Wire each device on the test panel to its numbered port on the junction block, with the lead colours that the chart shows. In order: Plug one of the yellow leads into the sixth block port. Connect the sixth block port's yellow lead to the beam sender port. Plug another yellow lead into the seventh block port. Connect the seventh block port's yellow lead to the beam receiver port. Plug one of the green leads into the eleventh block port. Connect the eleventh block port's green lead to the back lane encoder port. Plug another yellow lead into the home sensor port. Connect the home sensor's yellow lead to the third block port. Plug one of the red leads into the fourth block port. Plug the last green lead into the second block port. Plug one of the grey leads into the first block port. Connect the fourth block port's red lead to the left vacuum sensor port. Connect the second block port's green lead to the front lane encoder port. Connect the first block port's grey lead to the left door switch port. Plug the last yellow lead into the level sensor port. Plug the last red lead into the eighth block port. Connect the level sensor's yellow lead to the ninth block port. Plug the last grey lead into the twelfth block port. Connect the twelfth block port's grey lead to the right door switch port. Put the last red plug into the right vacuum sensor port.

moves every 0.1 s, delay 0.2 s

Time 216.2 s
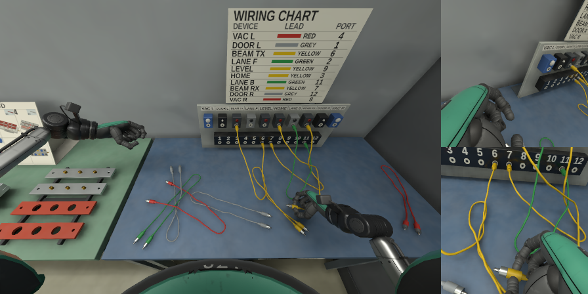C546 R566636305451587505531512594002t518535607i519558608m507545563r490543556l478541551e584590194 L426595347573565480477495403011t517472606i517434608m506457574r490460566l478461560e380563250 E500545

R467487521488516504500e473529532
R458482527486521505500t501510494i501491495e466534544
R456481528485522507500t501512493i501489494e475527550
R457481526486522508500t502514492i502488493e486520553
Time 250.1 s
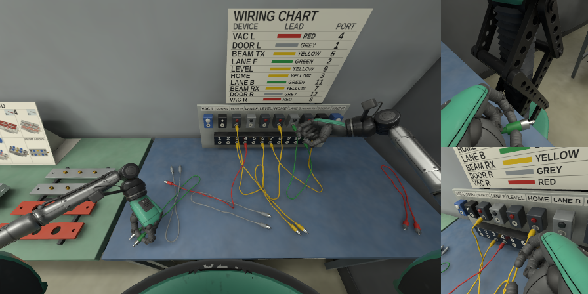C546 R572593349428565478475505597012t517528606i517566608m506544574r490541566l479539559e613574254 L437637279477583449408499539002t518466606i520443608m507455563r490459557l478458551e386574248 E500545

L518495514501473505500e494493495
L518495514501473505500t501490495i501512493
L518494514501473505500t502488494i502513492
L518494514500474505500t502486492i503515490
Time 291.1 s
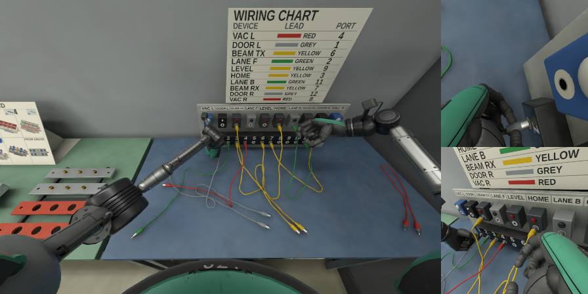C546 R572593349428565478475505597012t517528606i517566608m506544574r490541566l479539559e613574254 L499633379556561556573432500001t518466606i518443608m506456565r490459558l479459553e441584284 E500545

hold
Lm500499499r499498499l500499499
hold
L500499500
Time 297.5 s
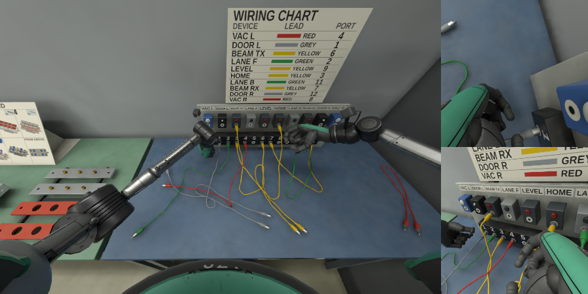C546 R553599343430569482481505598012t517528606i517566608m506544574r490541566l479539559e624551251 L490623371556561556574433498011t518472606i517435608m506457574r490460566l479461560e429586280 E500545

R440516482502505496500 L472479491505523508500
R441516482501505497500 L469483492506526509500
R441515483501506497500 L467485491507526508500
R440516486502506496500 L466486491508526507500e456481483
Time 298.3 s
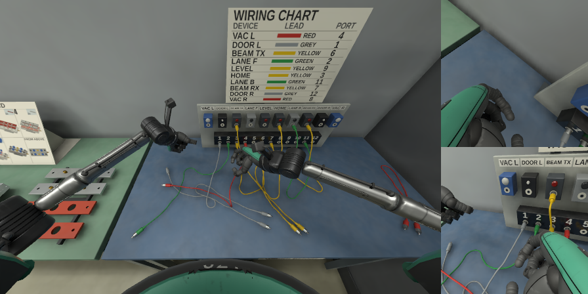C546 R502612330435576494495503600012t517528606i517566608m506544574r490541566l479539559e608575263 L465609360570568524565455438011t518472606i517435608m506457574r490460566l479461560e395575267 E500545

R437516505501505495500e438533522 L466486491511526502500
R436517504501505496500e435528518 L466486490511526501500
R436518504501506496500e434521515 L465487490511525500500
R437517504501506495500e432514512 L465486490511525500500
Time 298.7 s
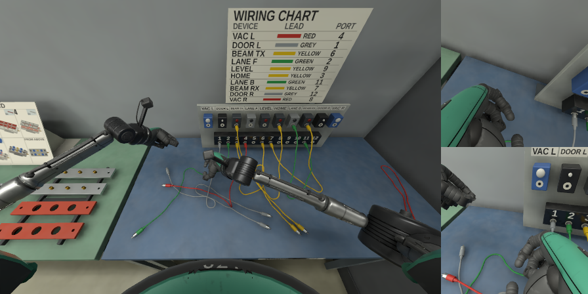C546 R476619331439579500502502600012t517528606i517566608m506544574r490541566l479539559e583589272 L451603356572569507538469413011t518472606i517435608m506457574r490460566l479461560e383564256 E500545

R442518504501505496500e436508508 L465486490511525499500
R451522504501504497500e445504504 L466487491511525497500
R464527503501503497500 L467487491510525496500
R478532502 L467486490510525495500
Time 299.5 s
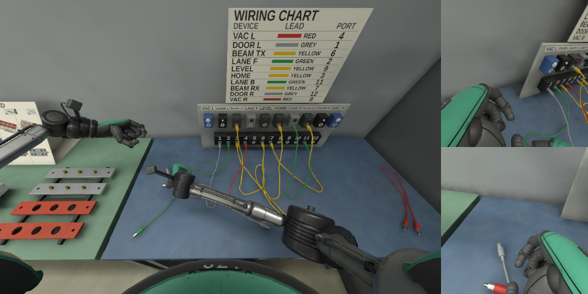C546 R445637333444583505510500599012t517528606i517566608m506544574r490541566l479539559e549594273 L426593347573566480477495403011t518472606i517435608m506457574r490460566l479461560e379559250 E500545

hold
hold
hold
hold
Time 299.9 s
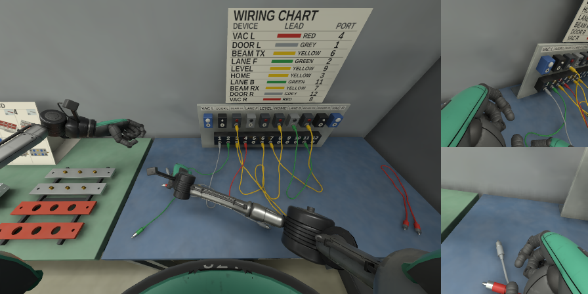C546 R445637333444583506510500599012t517528606i517566608m506544574r490541566l479539559e549594273 L426593347573566480477495403011t518472606i517435608m506457574r490460566l479461560e378559250 E500545

R501500501
hold
hold
R500500500
R499501500
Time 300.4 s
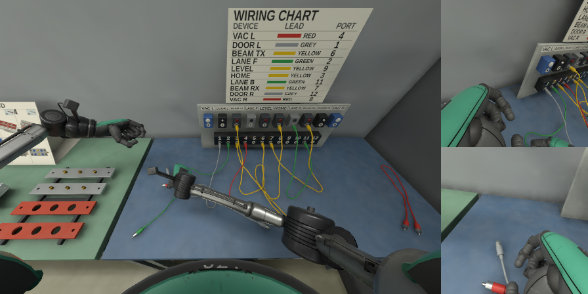C546 R445637334444583506511500599012t517528606i517566608m506544574r490541566l479539559e549594273 L426593347573566479477495403011t518472606i517435608m506457574r490460566l479461560e378559250 E500545

R493507498500499500500
R486514497500498500500e489496504
R483517497500497500500e487492509
R486516498501497500500e488490510
R491514498e491493506
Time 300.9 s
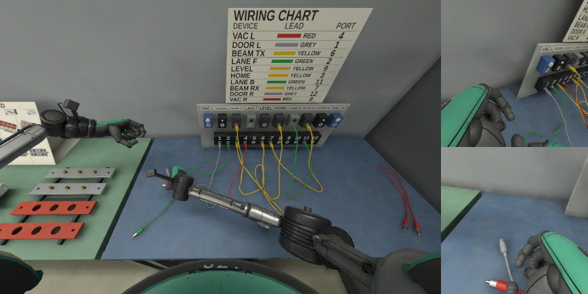C546 R441641333444583504509500600012t517528606i517566608m506544574r490541566l479539559e545592275 L426593347573566479477495403011t518472606i517435608m506457574r490460566l479461560e378559250 E500545

R496512499e494495504
R499512499e496497503
R500510500e497497503
R501506501
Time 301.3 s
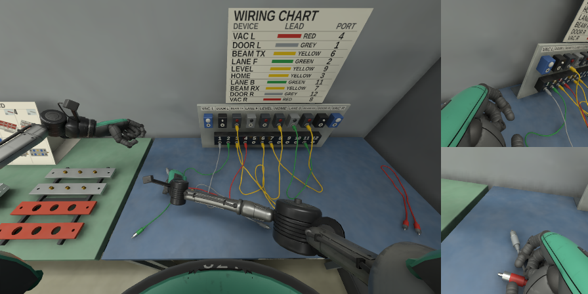C546 R438647332444583504506500600012t517528606i517566608m506544574r490541566l479539559e542590277 L426593347573566479477495403011t518472606i517435608m506457574r490460566l479461560e379559250 E500545

R501505500r500500501
hold
Rt500502501i500497500
Rt501505500i501495500
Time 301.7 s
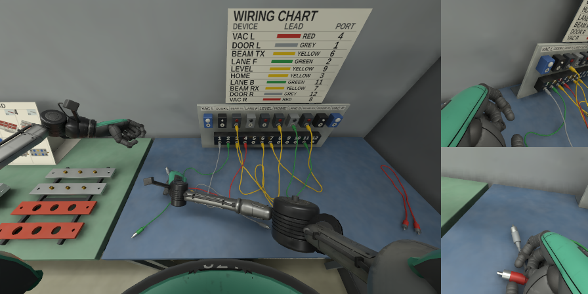C546 R438649332444583504506499600012t517528606i517566608m506544573r490540566l479539559e541589278 L426593347573566480477495403011t518472606i517435608m506457574r490460566l479461560e378559251 E500545

Ri501495500
Rt500499500i501494500
Ri500494500
Ri500494499
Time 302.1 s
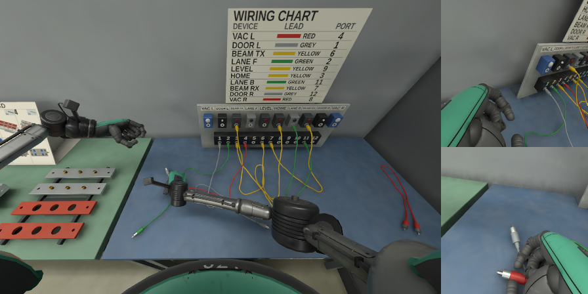C546 R438649332445583504506499600007t518531607i518562609m506544574r490540566l479539559e541589278 L426593347573566479477495403011t518472606i517435608m506457574r490460566l479461560e378559251 E500545

Ri501493499
Ri501494499
Ri501494499
Rt500503499i500497498
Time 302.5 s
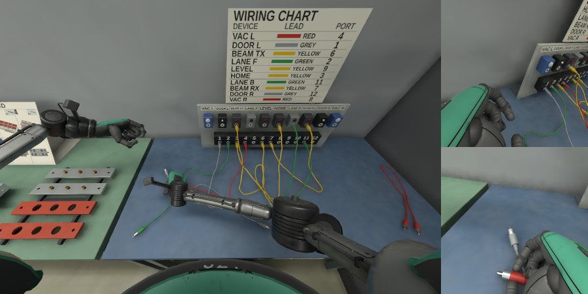C546 R438649332445583504506499600007t517529607i519556609m507544574r490540566l479539559e541589278 L426593347573566479477495403011t518472606i517435608m506457574r490460566l479461560e378559250 E500545

Rt501511496i501491494m500500498r500500498l500500499
Rt502517492i503485489m500500497r500500497l500500497
Rt502519490i504482488m500500497r500500497
Rm500500497r500500497l501500497
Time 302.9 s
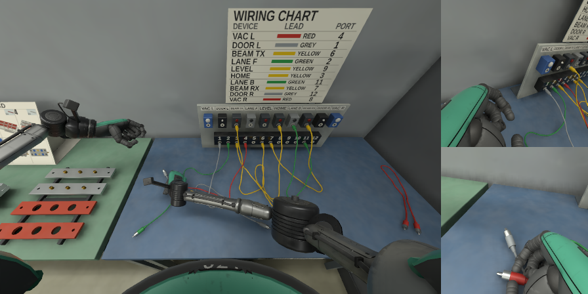C546 R438649332445583504506499600003t517531607i519554608m507544572r490540565l479539559e541589278 L426593347573566479477495403011t518472606i517435608m506457574r490460566l479461560e378559250 E500545

Rt502519489m500500497r500500497
Ri504481487m500500497r500500497l500501498
Rm500500497r500500497l500500498
R500500500
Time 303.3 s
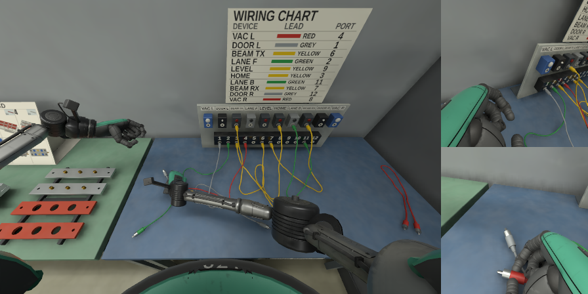C546 R438649332444583504506499600002t518533607i519555609m507544569r490540561l479539555e541590278 L426593347573566479477495403011t518472606i517435608m506457574r490460566l479461560e378559251 E500545

R500496500m500500497r500501497l500501498e503496506
R500488501e505491512
R500480501t502515491i504483489m500500497l500501498e507491512
R500473500t501511494i503486492r500501498l500501498e508492509
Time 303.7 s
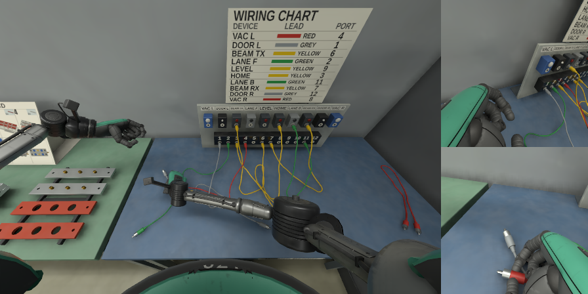C546 R438648332444583504506500600002t518533607i519555609m507544565r490541558l479540553e543588280 L426593347573566479477495403011t518472606i517435608m506457574r490460566l479461560e378559250 E500545

R500472499t501509495i503488494m500501498e507493508
R500480500r499501499
R500492500r499502500
hold
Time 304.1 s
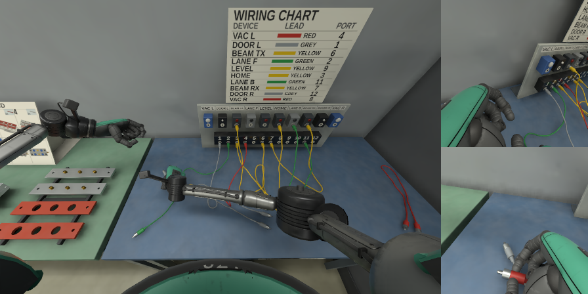C546 R438637332444583504506500600002t518533607i518555609m507545562r490542556l478542550e545585283 L426593347573566479477495403011t518472606i517435608m506457574r490460566l479461560e378559250 E500545

hold
Rm500500501
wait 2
R500499499
hold
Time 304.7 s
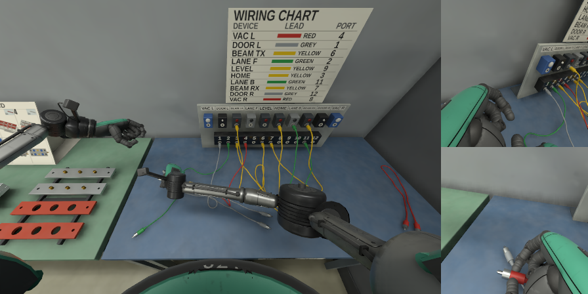C546 R438636332444583503506500600002t518533607i518555609m507545563r490543556l478542550e545585283 L426593347573566479477495403011t518472606i517435608m506457574r490460566l479461560e378559250 E500545

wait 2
R510491505495509500500
R519483509490519501500
R524479511489524501500i503487492
R525480510489524502500t501512494i503485491
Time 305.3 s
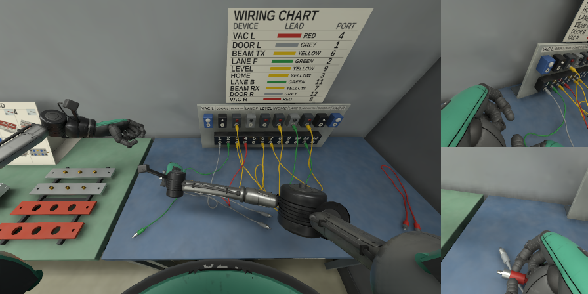C546 R442633334444583505519507598002t518533607i518555609m507545563r490543556l478542550e546585283 L426593347573566479477495403011t518472606i517435608m506457574r490460566l479461560e379559250 E500545

R525480511489524503500t501513492i503484489e501499501
R524481511488524504500t502515491i504482488e501498502
R524480511489524505500t502517489i504481486e500498502
R524480510490524505500t502519488i504479485
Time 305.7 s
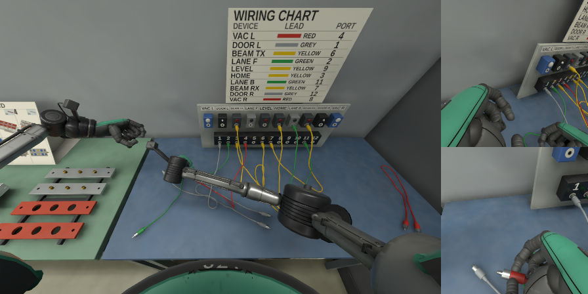C546 R452624339443582511550523584002t518533607i519555609m507545563r490543556l478542550e547585283 L426593347573566479477495403011t518472606i517435608m506457574r490460566l479461560e378559250 E500545

R525480511491525506500
R524480510491525507500i505480485
R525480510491525508500
R524480510492524509500
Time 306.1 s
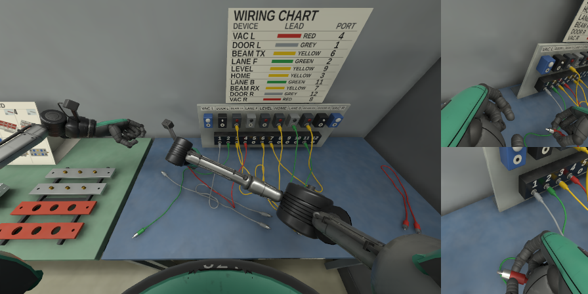C546 R462616344441578520572539558002t518533607i519555609m507545563r490543556l478542550e547586283 L426593347573566479477495403011t518472606i517435608m506457574r490460566l479461560e378559250 E500545

R524481511494524509500e502500500
R524481511494525509500e501500501
R524481511495525510500t502517490i504481487e501501500
R522482510496523510500t502514492i504483489m500500499
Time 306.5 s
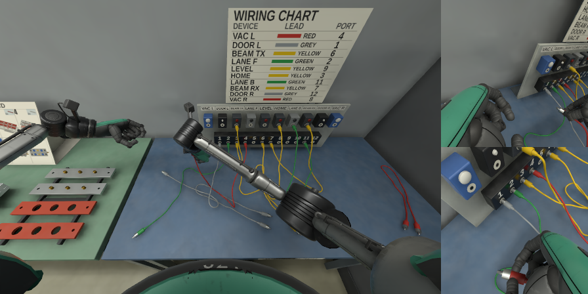C546 R472608349440573533580554526002t518533607i518555609m507545563r490543556l478542550e547586283 L426593347573566479477495403011t518472606i517435608m506457574r490460566l479461560e378559250 E500545

R519486513498520509500t501514492i503484490
R515491515499517507500t501509495i503488493r500500499e502496504
R511497519499513506500i502488493e505491509
R509502522499509504500e503490509
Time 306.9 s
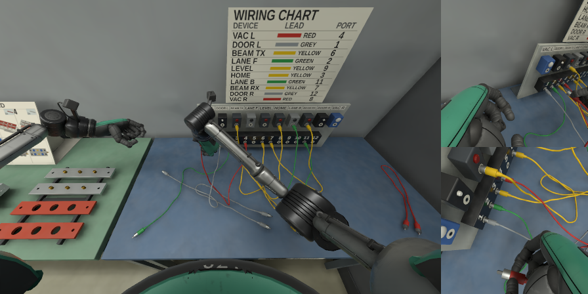C546 R480602355442567547576565500002t518533607i518555609m507545562r490543556l478542550e548586283 L426593347573566479477495403011t518472606i517435608m506457574r490460566l479461560e378559250 E500545

R505508525500505502500e498491508
R502510525e498489509
R501507516t501511493i500486491m500500501e500492507
R501502506t502513492i500485490
